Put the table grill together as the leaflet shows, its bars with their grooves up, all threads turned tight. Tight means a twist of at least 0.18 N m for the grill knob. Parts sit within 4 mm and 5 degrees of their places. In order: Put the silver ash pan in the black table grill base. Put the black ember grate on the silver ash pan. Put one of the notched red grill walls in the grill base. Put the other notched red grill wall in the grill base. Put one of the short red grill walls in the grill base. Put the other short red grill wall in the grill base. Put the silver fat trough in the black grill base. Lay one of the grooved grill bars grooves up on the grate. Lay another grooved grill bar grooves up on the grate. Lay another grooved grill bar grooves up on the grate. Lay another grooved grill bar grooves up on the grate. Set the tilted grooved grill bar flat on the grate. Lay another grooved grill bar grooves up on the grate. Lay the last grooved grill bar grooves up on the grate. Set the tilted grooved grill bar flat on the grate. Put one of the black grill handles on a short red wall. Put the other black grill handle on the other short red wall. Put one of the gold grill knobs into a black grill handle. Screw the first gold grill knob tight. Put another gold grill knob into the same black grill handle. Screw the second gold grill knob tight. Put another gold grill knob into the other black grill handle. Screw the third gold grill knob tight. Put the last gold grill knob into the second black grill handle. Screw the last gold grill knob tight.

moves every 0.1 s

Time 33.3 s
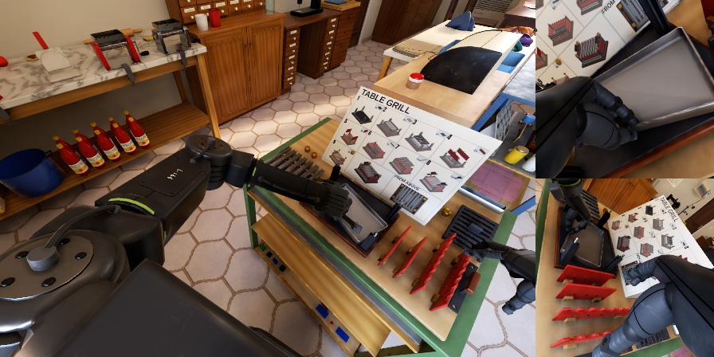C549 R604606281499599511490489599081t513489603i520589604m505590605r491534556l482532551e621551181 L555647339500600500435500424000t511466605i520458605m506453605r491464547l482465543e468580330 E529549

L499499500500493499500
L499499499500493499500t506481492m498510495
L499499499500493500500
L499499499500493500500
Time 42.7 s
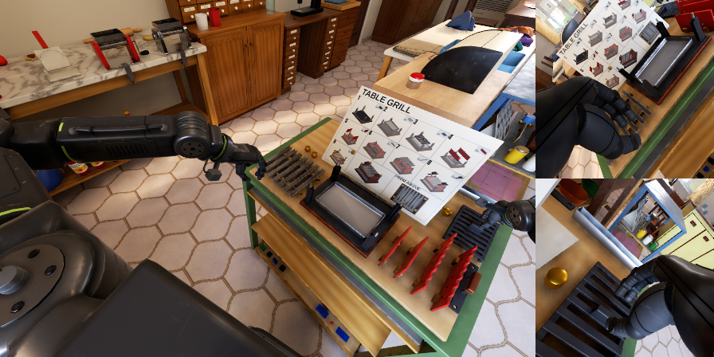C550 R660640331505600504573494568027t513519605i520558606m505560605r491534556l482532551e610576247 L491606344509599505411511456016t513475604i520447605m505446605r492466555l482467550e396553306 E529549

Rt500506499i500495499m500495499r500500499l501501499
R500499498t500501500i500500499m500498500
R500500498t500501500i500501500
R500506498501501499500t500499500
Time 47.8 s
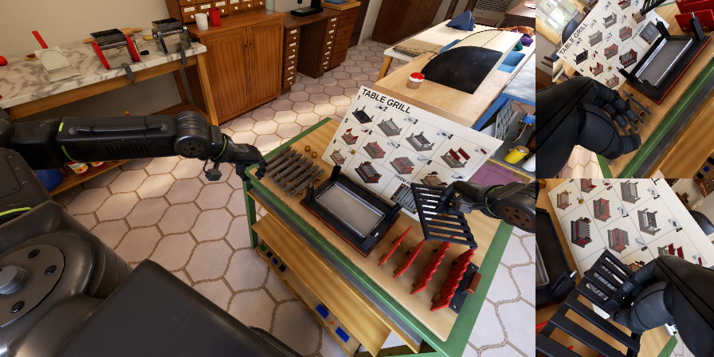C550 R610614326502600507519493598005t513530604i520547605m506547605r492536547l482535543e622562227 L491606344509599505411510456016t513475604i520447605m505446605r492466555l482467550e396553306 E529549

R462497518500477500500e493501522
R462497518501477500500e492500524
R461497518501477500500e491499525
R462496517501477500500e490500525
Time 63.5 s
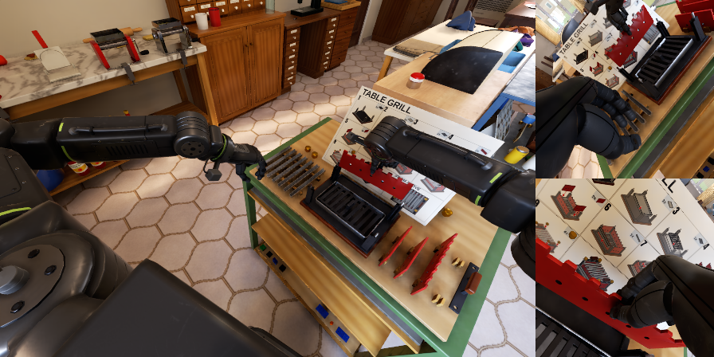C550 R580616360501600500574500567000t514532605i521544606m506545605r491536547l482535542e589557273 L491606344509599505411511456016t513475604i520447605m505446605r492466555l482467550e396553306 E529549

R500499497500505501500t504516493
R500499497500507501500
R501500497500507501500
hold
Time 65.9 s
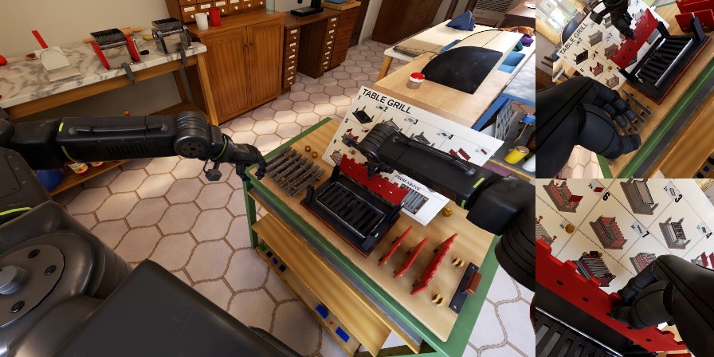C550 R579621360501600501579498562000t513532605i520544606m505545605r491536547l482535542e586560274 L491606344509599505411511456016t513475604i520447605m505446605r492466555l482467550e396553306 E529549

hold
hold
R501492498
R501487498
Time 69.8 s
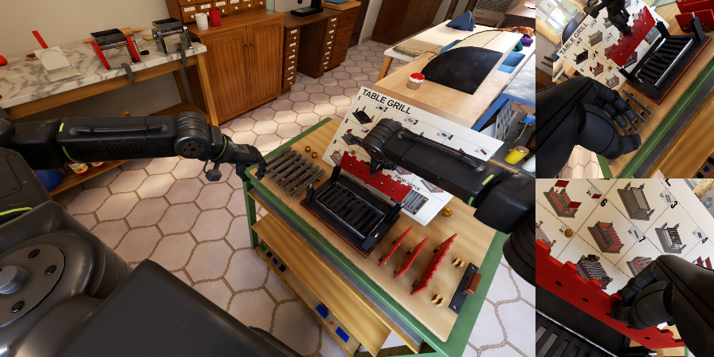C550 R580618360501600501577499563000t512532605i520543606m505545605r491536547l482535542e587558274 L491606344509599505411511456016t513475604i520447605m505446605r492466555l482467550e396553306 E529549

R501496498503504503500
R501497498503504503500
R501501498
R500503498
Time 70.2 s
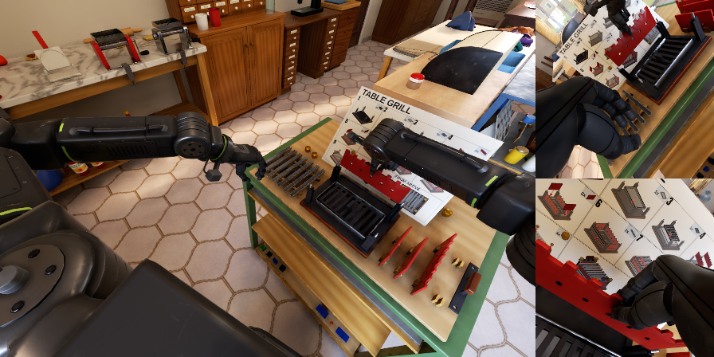C550 R580617360498600504580500560000t512532605i520543606m505545605r491536547l482535542e588558273 L491606344509599505411511456016t513475604i520447605m505446605r492466555l482467550e396553306 E529549

R500503498
R500503498
R501502498
R502502497
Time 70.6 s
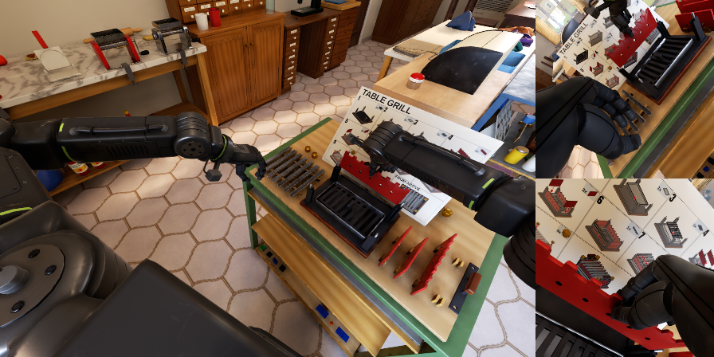C550 R580619360498600504580500560000t512532605i520543606m505545605r491536547l482535542e588559273 L491606344509599505411511456016t513475604i520447605m505446605r492466555l482467550e396553306 E529549

R502501496
R502501497500500499500
R500501498499500499500
R499502500498500498500
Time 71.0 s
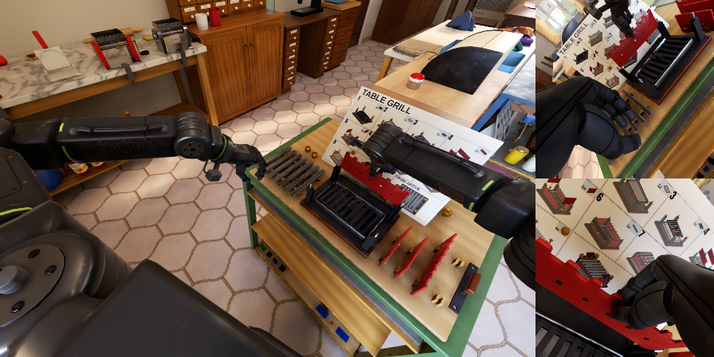C550 R581620360499600503580499560000t513532605i520543606m505545605r491536547l482535542e588560273 L491606344509599505411511456016t513475604i520447605m505446605r492466555l482467550e396553306 E529549

R498502500498500498500
hold
R499499499499500499500
hold
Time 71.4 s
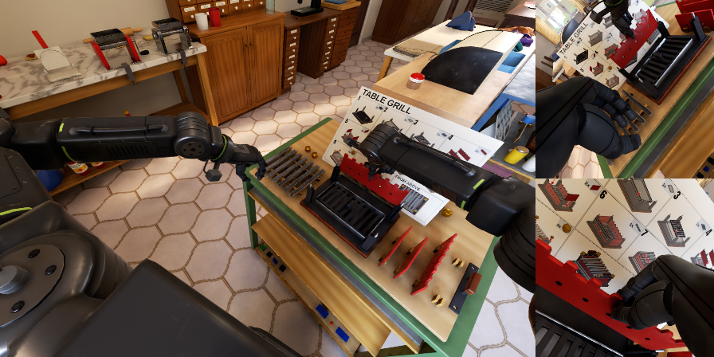C550 R580621360501600501580499560000t512532605i520543606m505545605r491536547l482535542e586560274 L491606344509599505411511456016t513475604i520447605m505446605r492466555l482467550e397553306 E529549

hold
hold
R500506499
R500514499
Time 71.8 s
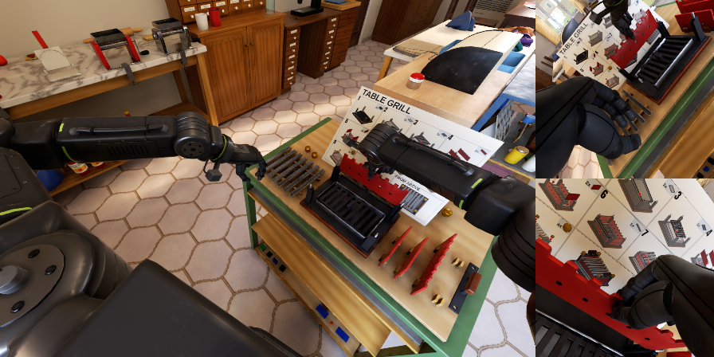C550 R580622360501600501580499560000t512532605i520544606m505545605r491536547l482535542e586561274 L491606344509599505411511456016t513475604i520447605m505446605r492466555l482467550e396553306 E529549

R500523499
R500526498
R500527498
R500524498
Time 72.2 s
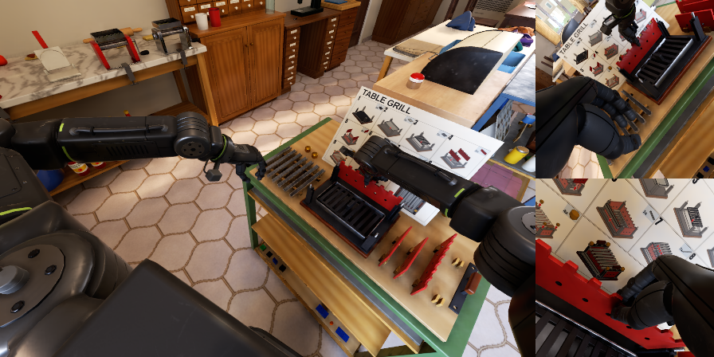C550 R580631360501600500580499560000t512532605i520543606m505545605r491536547l482535542e583566275 L491606344509599505411511456016t513475604i520447605m505446605r492466555l482467550e396553306 E529549

R500519498
R501513498e493506503
R501508498
R501504499
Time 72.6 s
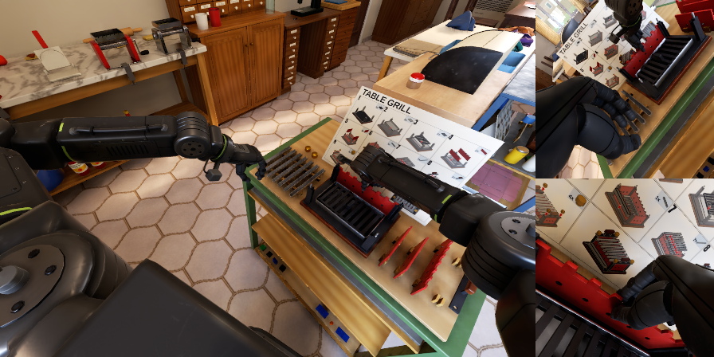C550 R580637360501600501580499560000t512532605i520543606m505545605r491536547l482535542e581569275 L491606344509599505411511456016t513475604i520447605m505446605r492466555l482467550e396553306 E529549

hold
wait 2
R500500499t502513496i499497499m500496498
Rt501504499i500499500m500499500
Rt500499500i500501500m500501500
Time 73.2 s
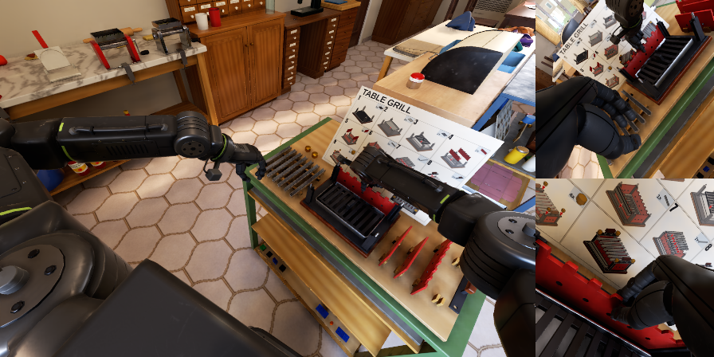C550 R580637360501600501580499560000t512531605i520543606m505545605r491536547l482535542e581569276 L491606344510599505411511456016t513475604i520447605m505446605r492466555l482467550e397553306 E529549

R500500498t500499500m500502500
Rt500498500i500502501m500502500
Ri500504501m500503500
Rt501495499i500508500m500506500r500499501l500499501
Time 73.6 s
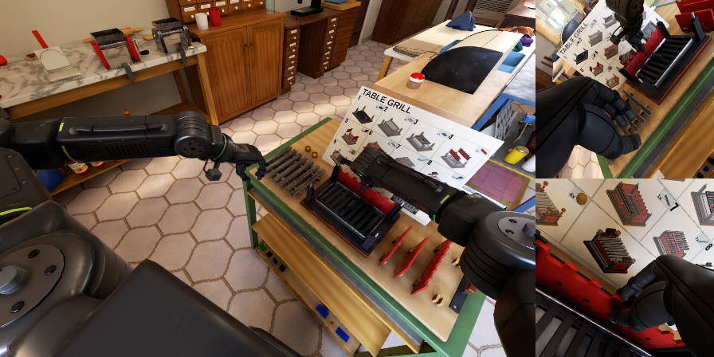C550 R580637360501600501580499560005t512529605i520545606m505548605r491536547l482535542e581569275 L491606344509599505411511456016t513475604i520447605m505446605r492466555l482467550e397553306 E529549

Rt501494499i499512500m500508500r500500503l501498502
Rt501496500i500511500m500505501r500499504l500499503
Rt500498500i500505499m500503500r500497504l500499503
R501496499r500498505l500499505
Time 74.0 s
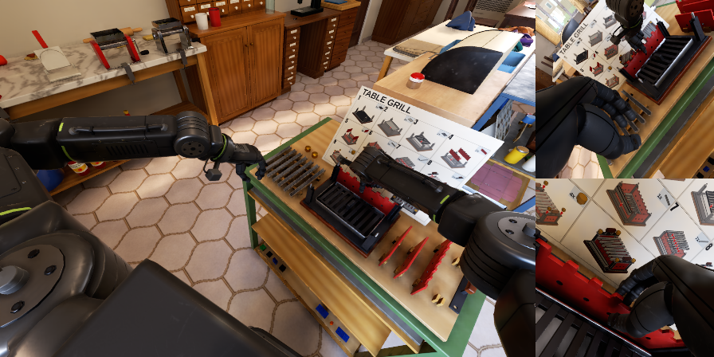C550 R580637360501600501580499560019t513524605i520556606m505554605r492535551l482534545e581569275 L491606344509599505411511456016t513475604i520447605m505446605r492466555l482467550e397553306 E529549

R501482499
R501465498
R502451494500497500500r500500502
R505448489500493500500l500500501e528468489
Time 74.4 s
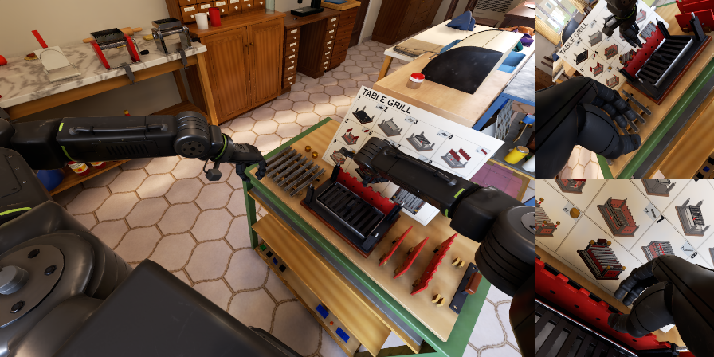C550 R580628360501600501579499561018t513524604i520555605m505555605r492534555l482533549e585564274 L491606344510599505411511456016t513475604i520447605m505446605r492466555l482467550e397553306 E529549

R510462482500486500500
R514481476499481500500
R516496472499478500500
R517502471499478500500
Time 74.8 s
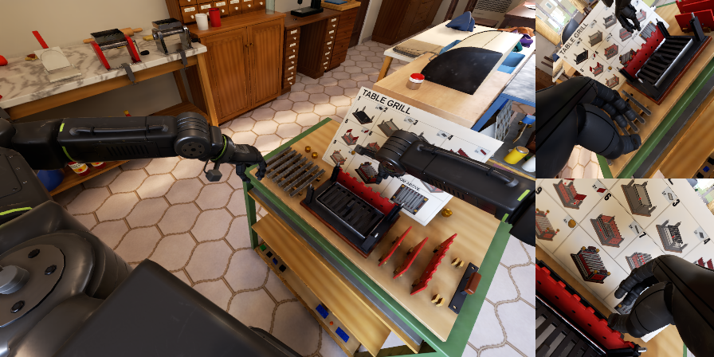C550 R584619353501600501566498575018t513524604i520555605m505555605r492534556l482533550e598557267 L491606344510599505411511456016t513475604i520447605m505446605r492466555l482467550e397553306 E529549

R517503471499477501500
R516503471499477501500
R516503471500477501500e528496467
R516504470500477500500
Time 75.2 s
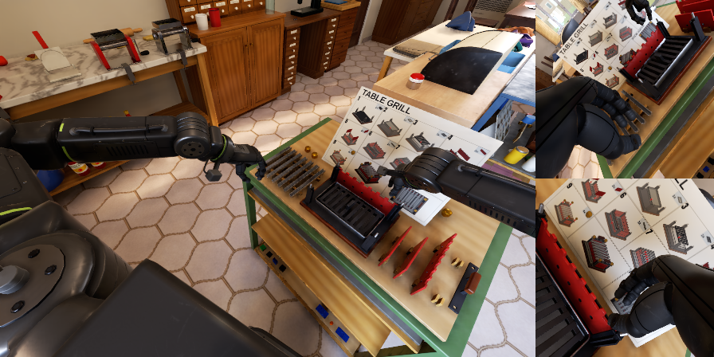C550 R590620344501600501543499590018t513524604i520555605m505555605r492534556l482533550e610556255 L491606344510599505411511456016t513475604i520447605m505446605r492466555l482467550e396553306 E529549

R517504470500477500500
R517504471499477501500
R517504471499477501500
R517504471499477501500
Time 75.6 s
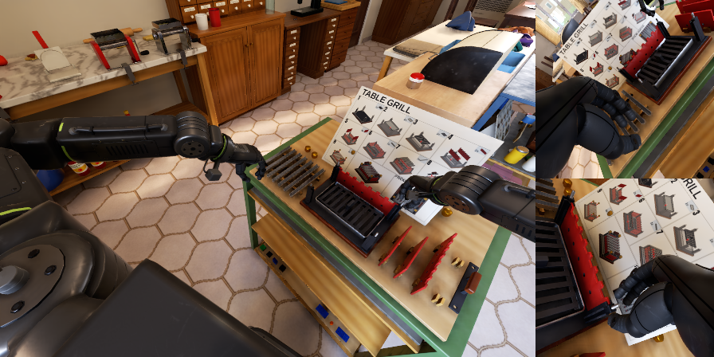C550 R595621334501600500516499599018t513524604i520555605m505555605r492534556l482533550e617555243 L491606344510599505411511456016t513475604i520447605m505446605r492466555l482467550e396553306 E529549

R516504471500477500500
R516503471500477500500
R516504471500477500500
R517504472499478501500
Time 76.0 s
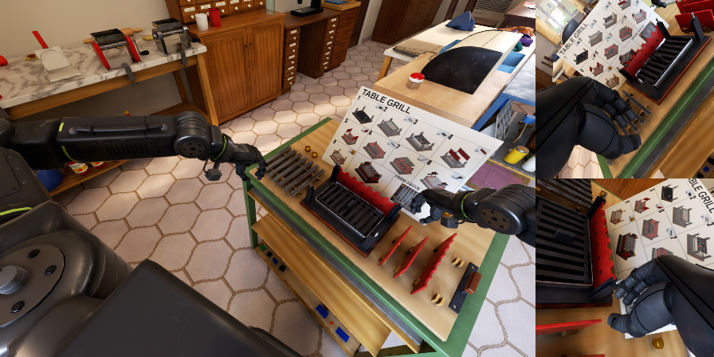C550 R601623324501600501488499599018t513524604i520555605m505555605r492534556l482533550e622554232 L491606344510599505411511456016t513475604i520447605m505446605r492466555l482467550e396553306 E529549

R516504472499478501500e506503479
R516503472499477500500e505506480
R516503472500477500500e504509481
R516504472500477500500e503511481
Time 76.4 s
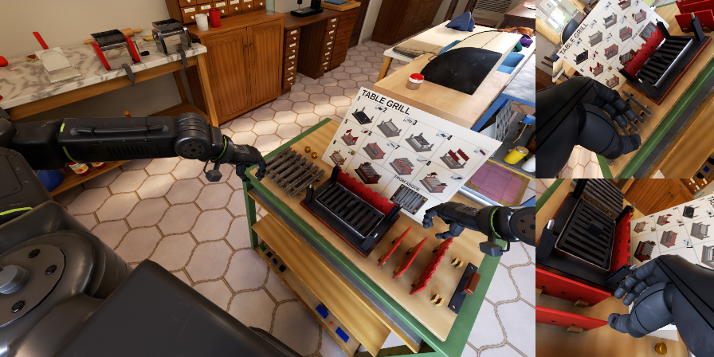C550 R607625314501600500461500592018t513524604i520555605m505555605r492534556l482533550e624557224 L491606344510599505411511456016t513475604i520447605m505446605r492466555l482467550e396553306 E529549

R516504472500477500500e502511483
R515508473500477500500e501512486
R512518477500481500500e500514494
R509527483500486500500e499514500
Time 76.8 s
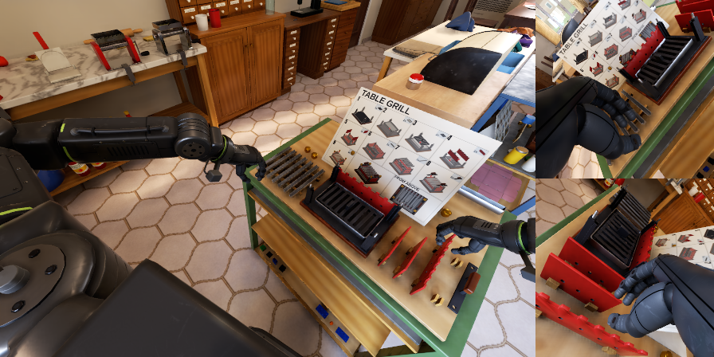C549 R612628306500600501438500579018t513524604i520555605m505555605r492534556l482533550e625561218 L491606344509599505411511456016t513475604i520447605m505446605r492466555l482467550e396553306 E529549

R505523490e498513502
Re499507503
R500503498500499500500
hold
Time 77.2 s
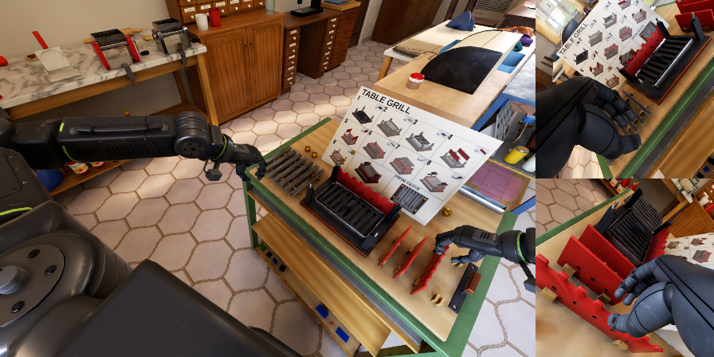C550 R614633303500600500433500574018t513524604i520555605m505555605r492534556l482533550e624563219 L491606344509599505411510456016t513475604i520447605m505446605r492466555l482467550e396553306 E529549

hold
R499506500
R499513500499500500500
R499518500
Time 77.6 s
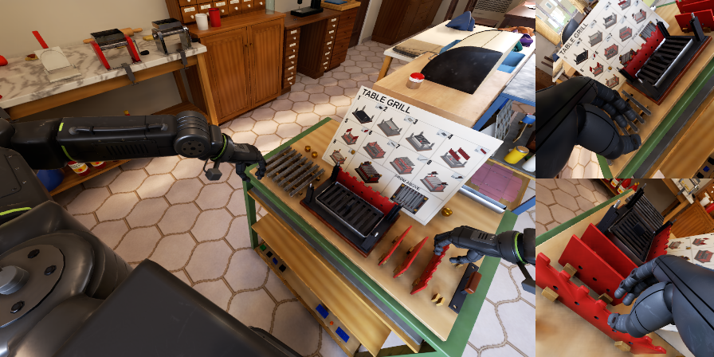C550 R613635303500600500433500574018t513524604i520555605m505555605r492534556l482533550e624564219 L491605344509599505411511456016t513475604i520447605m505446605r492466555l482467550e396553306 E529549

R499518499
R499516499
R499513499
R500509499
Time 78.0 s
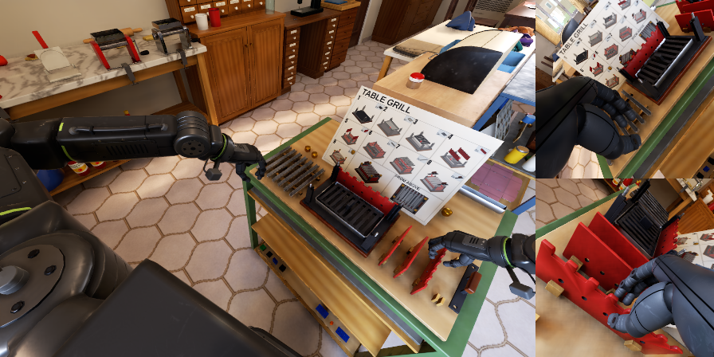C550 R613641303500600499433500574018t513524604i520555605m505555605r492534556l482533550e623567221 L491606344509599505411511456016t513475604i520447605m505446605r492466555l482467550e396553306 E529549

R500506499
hold
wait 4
R499499499
R498499500
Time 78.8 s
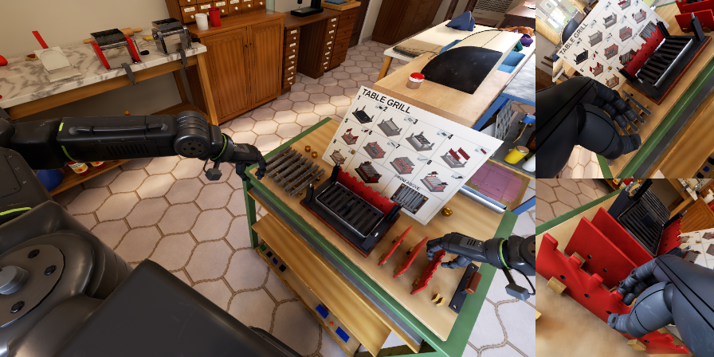C550 R613643303500600499433500574018t513524604i520555605m505555605r492534556l482533550e623568221 L491606344509599505411511456016t513475604i520447605m505446605r492466555l482467550e396553306 E529549

hold
hold
hold
Rt500503500i500498500m501498500
Rt500505500i500496500m501496500
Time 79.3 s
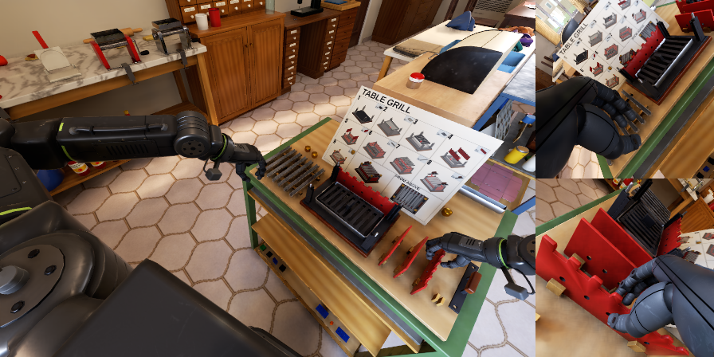C550 R613643304500600499433500574018t513524604i520555605m505555605r492534556l482533550e623568221 L491606344509599505411511456016t513475604i520447605m505446605r492466555l482467550e396553306 E529549

Ri500496500
Rt500505500i500495500m500496500
Rt500504500i500495500m500496500
Rt500504500i500495500m500496500
